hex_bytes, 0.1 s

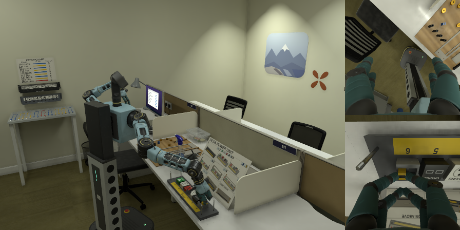R 168 859 1234, 30 94 13, -43 2 90, 8, tips 19 -13 130, 19 12 129, -19 6 130, -19 -3 130. L -446 544 2165, 0 100 1, 91 1 -41, 112, tips 19 66 131, 19 -66 131, -19 -66 131, -19 66 131. Base. Camera 1672, -1 28 96, 100 2 0

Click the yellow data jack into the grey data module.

800800800800800800FFF80077F8338008CD8678008CD867800733873800800800800800800000800800800800800800800800800800800800800800800
